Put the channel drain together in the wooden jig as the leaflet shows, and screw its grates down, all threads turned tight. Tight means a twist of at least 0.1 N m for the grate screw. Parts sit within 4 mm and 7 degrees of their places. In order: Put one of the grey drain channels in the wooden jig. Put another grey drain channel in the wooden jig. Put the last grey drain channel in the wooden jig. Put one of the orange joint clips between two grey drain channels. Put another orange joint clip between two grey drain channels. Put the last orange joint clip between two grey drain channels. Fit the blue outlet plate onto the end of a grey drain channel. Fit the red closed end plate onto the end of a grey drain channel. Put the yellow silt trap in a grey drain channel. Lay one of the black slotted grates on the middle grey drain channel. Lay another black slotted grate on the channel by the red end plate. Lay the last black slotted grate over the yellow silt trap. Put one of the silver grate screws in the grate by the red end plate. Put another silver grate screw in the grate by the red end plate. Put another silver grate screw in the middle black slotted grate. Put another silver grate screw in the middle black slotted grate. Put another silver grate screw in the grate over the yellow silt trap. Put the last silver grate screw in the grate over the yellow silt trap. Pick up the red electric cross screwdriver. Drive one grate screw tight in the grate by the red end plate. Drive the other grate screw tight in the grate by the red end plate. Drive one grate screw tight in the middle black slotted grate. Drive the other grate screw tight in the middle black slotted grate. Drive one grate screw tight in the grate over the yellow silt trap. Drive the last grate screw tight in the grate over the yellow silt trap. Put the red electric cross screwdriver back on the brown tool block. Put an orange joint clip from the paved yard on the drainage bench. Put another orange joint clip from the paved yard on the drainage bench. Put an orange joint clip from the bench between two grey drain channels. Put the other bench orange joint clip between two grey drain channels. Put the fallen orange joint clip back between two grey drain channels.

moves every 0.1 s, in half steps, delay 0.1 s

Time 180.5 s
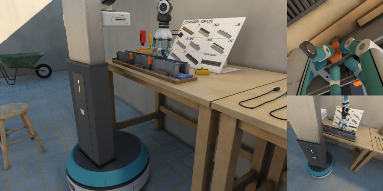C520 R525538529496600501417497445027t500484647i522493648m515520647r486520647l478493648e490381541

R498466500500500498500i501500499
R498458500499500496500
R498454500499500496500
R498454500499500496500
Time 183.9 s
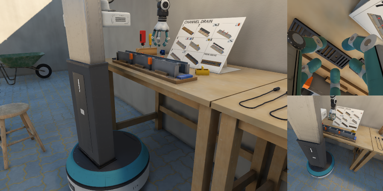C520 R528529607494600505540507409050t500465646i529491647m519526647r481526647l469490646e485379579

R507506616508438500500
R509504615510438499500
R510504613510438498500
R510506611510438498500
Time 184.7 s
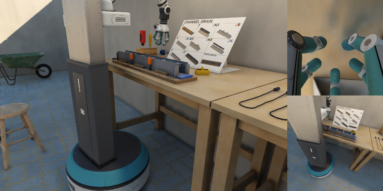C520 R533532658490599508598512483050t500465646i529491647m519526647r481526647l469490646e489395604

R514508612512436497500
R514508610512438497500
R514510610511438495500
R514510610513438495500
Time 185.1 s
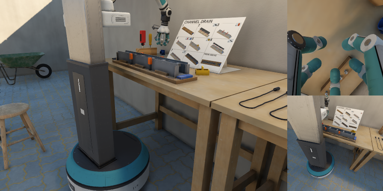C520 R536535684488599510594509532050t500465646i529491647m519526647r481526647l469490646e492410616

R513508608514442497500
R511506598512450497500
R509504584509458496500
R508502562507470496500
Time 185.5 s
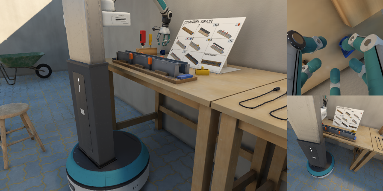C520 R538537706486598512575503567050t500465646i529491647m519526647r481526647l469490646e493429625

R504500538506480499500
R500498516504490499500
hold
hold
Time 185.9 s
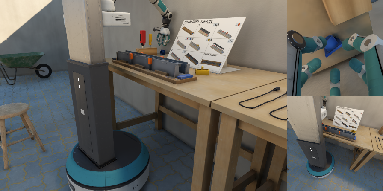C520 R539537712485598513568501573050t500465646i529491647m519526647r481526647l469490646e493436627

R501496498
hold
hold
R499498496
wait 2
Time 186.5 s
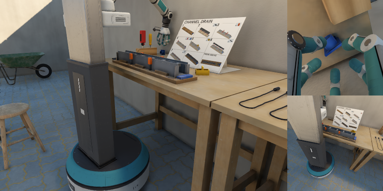C520 R539537712485598513568501573050t500465646i529491647m519526647r481526647l469490646e493436627

R500496494
hold
hold
hold
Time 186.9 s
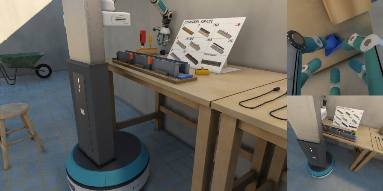C520 R539537711485598513568501573050t500465646i529491647m519526647r481526647l469490646e493435627

R499514496
R499534496502502500500
R501548496502504500500
R501552496
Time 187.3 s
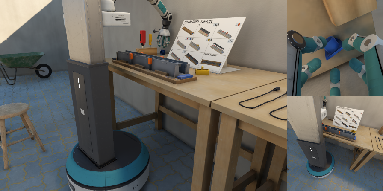C520 R539544711486598514569500572050t500465646i529491647m519526647r481526647l469490646e493439628

R499548496
R499540496
R499532496
R499526496
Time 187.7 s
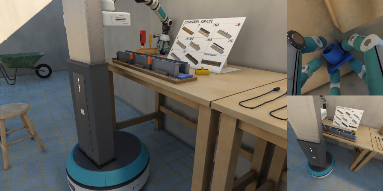C520 R539553711486598514569500572050t500465646i529491647m519526647r481526647l469490646e494445628

R500512498
R499502496
hold
hold
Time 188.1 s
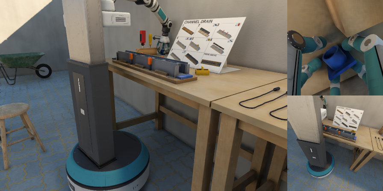C520 R539556711486598514569500572050t500465646i529491647m519526647r481526647l469490646e494448628

Ri495501501l505502501
hold
Ri495502501l505502501
Ri495502500l505502501
Ri494502500l505502500
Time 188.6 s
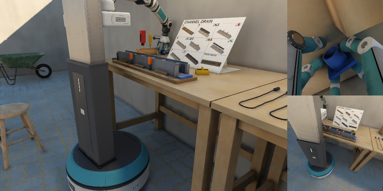C520 R539556711486598514569500572050t500465646i525492648m519526647r481526647l474491647e494448628

Ri493502499l506502500
Ri493502498l507502499
Ri492502498
Ri491502497l507501499
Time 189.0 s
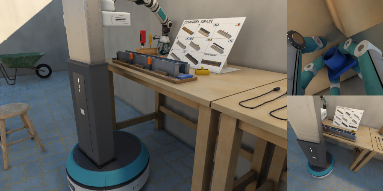C520 R539555711486598514569500572050t500465646i521494648m519526647r481526647l477493649e494448628

Rl508501498
Ri492501497l509501498
hold
hold
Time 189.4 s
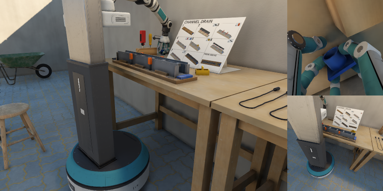C520 R539555711486598514569500572050t500465646i520495649m519526647r481526647l478493650e494448628

R500496498
R500492498
R499486496
R501480496
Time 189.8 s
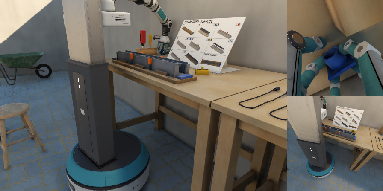C520 R539555711486598514569500572050t500465646i521495649m519526647r481526647l478493650e494447628

R500468494
R500456485500498500500
R498446461500494500500
R498440436500488498500
